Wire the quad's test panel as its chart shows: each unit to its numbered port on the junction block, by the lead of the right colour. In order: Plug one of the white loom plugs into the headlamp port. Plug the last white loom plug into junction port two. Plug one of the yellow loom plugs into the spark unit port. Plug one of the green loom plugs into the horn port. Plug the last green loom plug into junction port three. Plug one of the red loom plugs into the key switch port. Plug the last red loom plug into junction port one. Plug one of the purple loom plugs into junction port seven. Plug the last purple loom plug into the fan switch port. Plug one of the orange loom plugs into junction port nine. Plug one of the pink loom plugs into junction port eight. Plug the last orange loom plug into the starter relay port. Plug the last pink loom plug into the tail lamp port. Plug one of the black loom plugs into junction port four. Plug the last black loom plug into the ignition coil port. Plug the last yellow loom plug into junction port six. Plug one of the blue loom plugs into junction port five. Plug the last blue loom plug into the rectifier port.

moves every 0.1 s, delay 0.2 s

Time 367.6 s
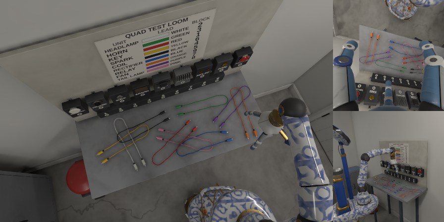C571 R597725308500600500400500493142t500418647i571541647m429541647e604670227

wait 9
R500499500
R500497500t500506500i495497500m505497500
R500496500t500512500i490494500m510494500
R500497500t500511500i490494500m510494500
Rt500509499i491495499m509495499
Rt500506500i491495500m509495500
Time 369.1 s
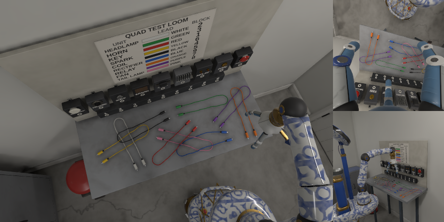C571 R597724308500600500400500493129t500427647i563536647m437536647e604670227

Rt500505500i490495500m510495500
Rt500506500i490494500m510494500
Rt500507500i490494500m510494500
Rt500508500i490494500m510494500
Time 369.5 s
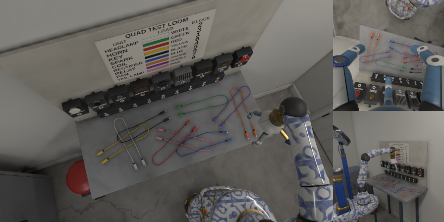C571 R597723308500600500400500493106t500436647i551530647m449530647e605670227

Rt500508500i490494498m510494498 B501503502
Rt500508500i490494494m510494494 B504512510
Rt500508500i490494490m510494490 B509524521
Rt500508500i489494488m511494488 B514536531
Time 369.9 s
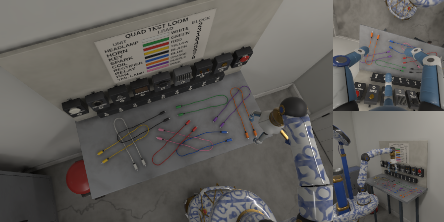C571 R596723308500600501400500493080t500446647i539522646m461522646e602670227

Rt500511495i490494492m510494492 B517546538
Rt500512491i491495496m509495496 B518553543
Rt500511488i492495499m508495499 B519555546
Rt500512490i495497499m505497499 B518553544
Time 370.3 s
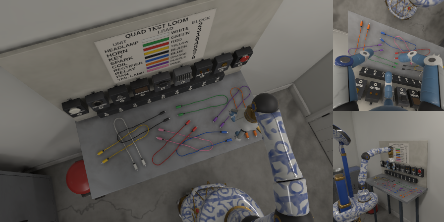C571 R566723312500600500401500483051t500458644i525515633m475515633e578670232

Rt500509495i496498500m504498500 B517547540
Rt500507498i498499500m502499500 B514538532
Rt500505500 B509526522
Rt500505500 B504513510
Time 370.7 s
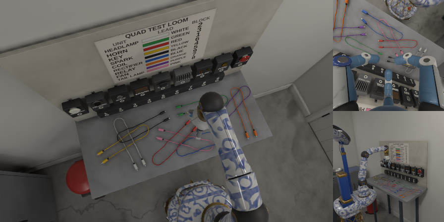C571 R528723311500600500405500470031t500472633i519511633m481511633e553670234

Ri499499499m501499499
Rt500503499i496498498m504498498
Rt500501500i501500500m499500500
Rt500501500i501501501m499501501
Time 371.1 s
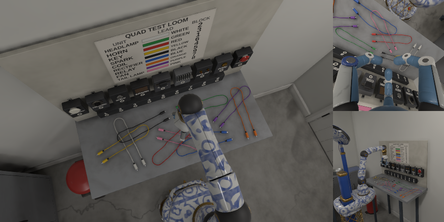C571 R520723310500600500405500468026t500478633i518510632m482510632e549670234

Ri502501501m498501501
hold
hold
hold
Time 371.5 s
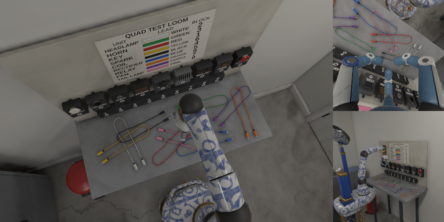C571 R520723310500600500405500468026t500479633i518510633m482510633e549670234

R500504500e500504500
R500511500e500512500
R500519500e500519500
R500524500e500521500
R500524500e500520499
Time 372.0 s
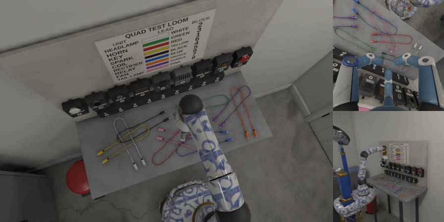C571 R520727311500600500405500468026t500479633i518510633m482510633e549675234

R500521500e500520500
R500515500e500520500
Re500513500
hold
